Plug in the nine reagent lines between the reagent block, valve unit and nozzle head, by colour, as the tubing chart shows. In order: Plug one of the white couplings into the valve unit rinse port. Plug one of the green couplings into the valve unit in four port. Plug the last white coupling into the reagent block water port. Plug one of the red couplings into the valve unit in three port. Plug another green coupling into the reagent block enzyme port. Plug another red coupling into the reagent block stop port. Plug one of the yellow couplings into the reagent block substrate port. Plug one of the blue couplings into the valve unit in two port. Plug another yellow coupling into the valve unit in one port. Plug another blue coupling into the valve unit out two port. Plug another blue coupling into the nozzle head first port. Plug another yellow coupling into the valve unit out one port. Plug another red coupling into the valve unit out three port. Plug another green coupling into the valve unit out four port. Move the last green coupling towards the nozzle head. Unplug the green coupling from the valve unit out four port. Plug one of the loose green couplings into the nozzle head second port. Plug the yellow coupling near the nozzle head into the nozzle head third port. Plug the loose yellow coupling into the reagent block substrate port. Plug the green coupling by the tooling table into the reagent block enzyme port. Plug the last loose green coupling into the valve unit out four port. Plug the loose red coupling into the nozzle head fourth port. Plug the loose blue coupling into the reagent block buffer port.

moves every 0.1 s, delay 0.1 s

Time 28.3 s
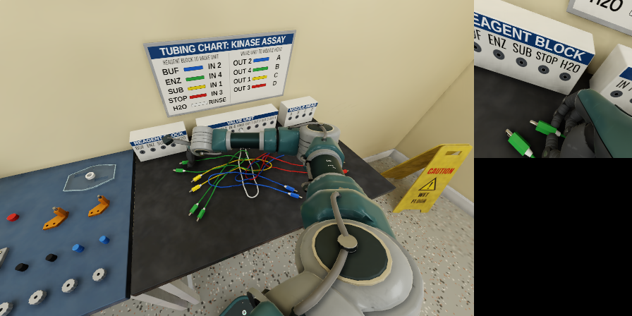C546 R454630371470595488482506598000t518536606i519558607m507544564r490541557l478541551e556576338 E459546

R530459506505521502500t501507496i501493497m500501498r500501499
R543459510506531503500t501509495i501492496m500501499r499501499
R552464513508537503500t502511493i502490494r499502499
R556472514510540502500t502514492i502488493
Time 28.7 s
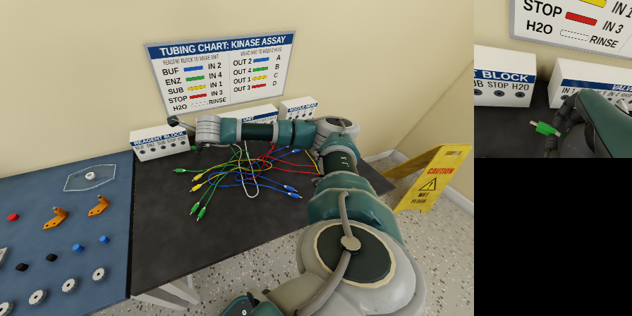C546 R471613377466593510522497597002t518535606i519558607m507545562r490542556l478542550e564571336 E459546

R557485515511542500500t502516490i502487492m500500501r500501500
R557497515510543499500t503517489i502485491
R557511515510542497500t503519488i502483490l500500501
R554522515509540495500e494504502
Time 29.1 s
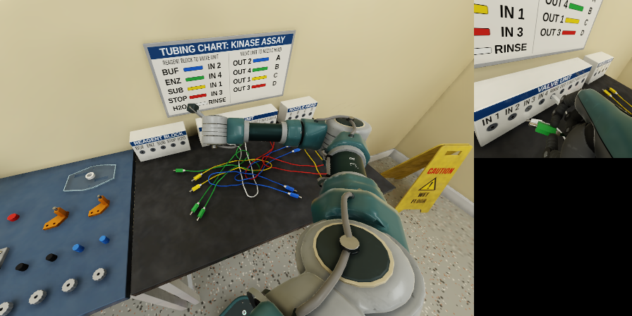C546 R496611385483589541574484566001t518535606i519557607m507545563r490543556l478542550e567571335 E459546

R541529515507534495500e486501506
R525530516505526495500e478501509
R504526517503515496500e474501510
R487517516501506498500t503517490i503485491e470496511
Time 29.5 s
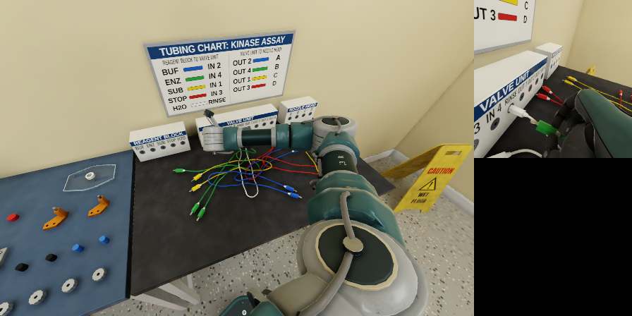C546 R508623392506586551591475532001t518535606i519557607m507545563r490543556l478542551e559571338 E459546

R483510513t503519488i504484490e475493509
R486506510e482494506
R492504507t502517490i503484491m500500499l500500499e487496504
R495501504t501513493i502488494r500501499e493497502
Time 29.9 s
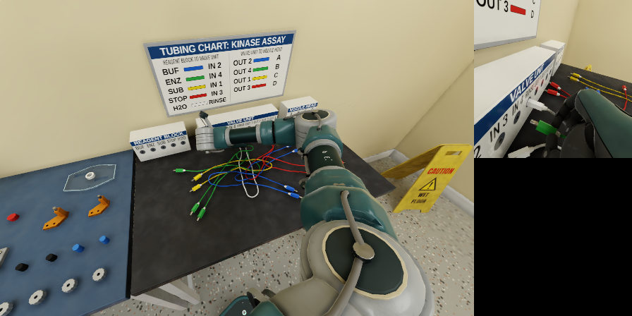C546 R502626397507586550592474531001t518535606i519557607m507545563r490543556l478542551e550569341 E459546

Rt501510495i502491496e497498501
hold
R500500499
hold
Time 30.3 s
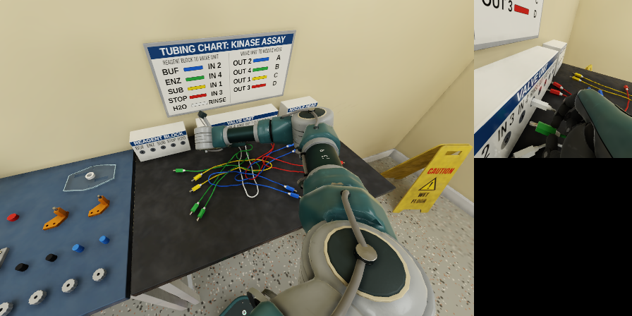C546 R502626398507586550592475531002t517535606i520558608m507545562r490544555l477542550e549568341 E459546

hold
R499498502498503499500e493495502
R498496505496506498500e485491504
R497495506495506498500e484492504
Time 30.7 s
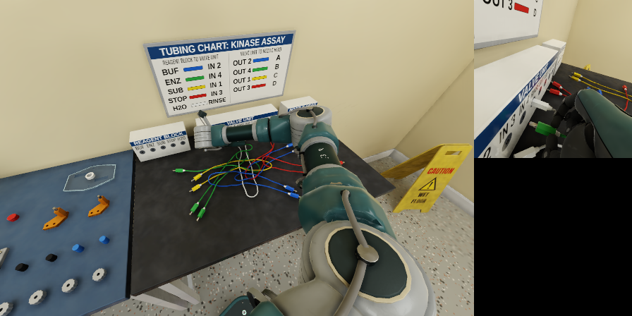C546 R502626399510587548593474528002t517535606i520558608m507545562r490544555l477542550e546567342 E459546

R498497505495505498500m500500501r500499501l501500501e486494503
R500498503e491495502
R499498502e495496501
R498497500e496496501
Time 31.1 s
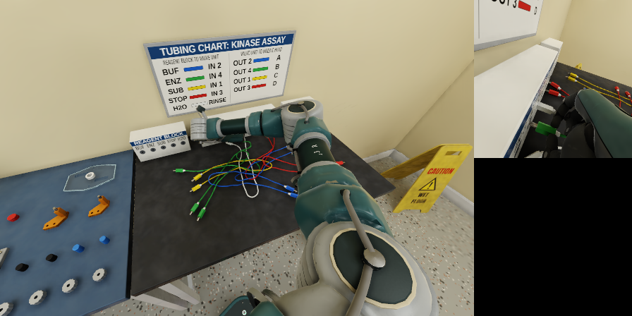C546 R501626401514589543593474525002t517535606i520558608m507545563r490543556l478542551e542564343 E459546

R496495499t502512494i501489494
Rt502514493i501487493
R498499500t502516491i502486492
R500500501t502514492i501487492
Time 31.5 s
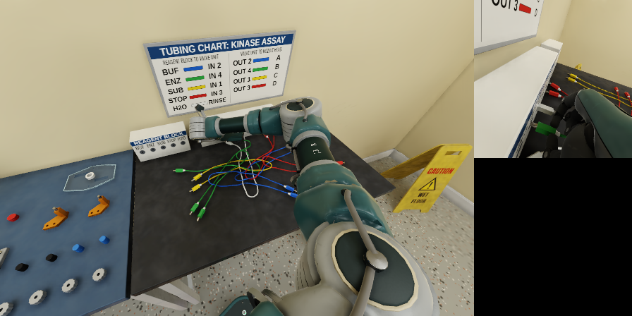C546 R501625401514589543593474525001t517535607i522558609m507545563r490543556l478542551e541563343 E459546

R499501501t502516491i499485490
Rt503512494i501488494m500500499r500500499
R501500500t503512493i502488493
Rt504515492i503486491
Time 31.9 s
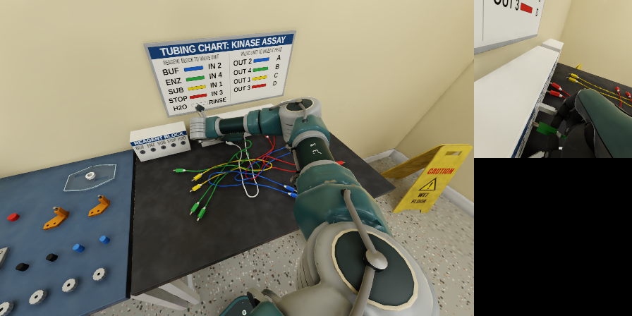C546 R501625402513589543593474525001t516535606i518558608m507545562r490543556l478542551e541563343 E459546

Rt504513493i503488492
R500499500500501500500t504516491i503485490m500500501
R499498500498502500500t504518490i503483489
R497497501496502499500t504520488i502481488
